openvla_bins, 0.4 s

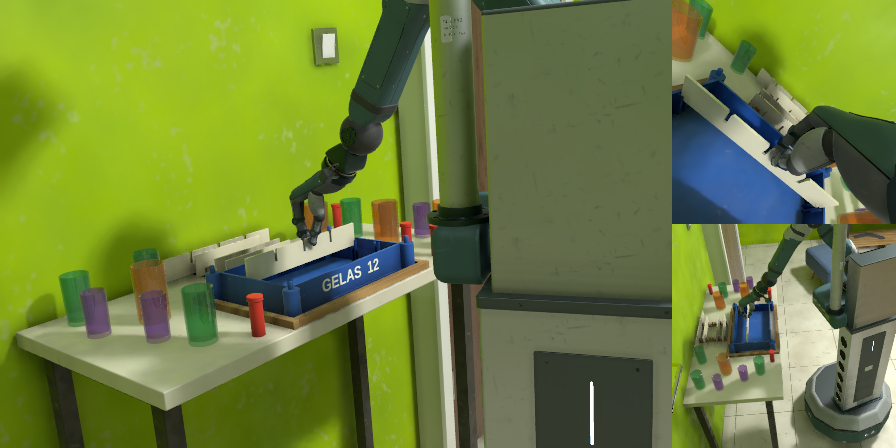R -50 26 1375, 1 96 26, -76 -17 63, 0, tips 15 40 124, 21 53 126, 5 54 125. Base. Camera 411, -8 -97 -22

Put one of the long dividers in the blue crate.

128 130 129 128 128 128 0 128 128 128 128 128 128 128 128 128 128 128 128
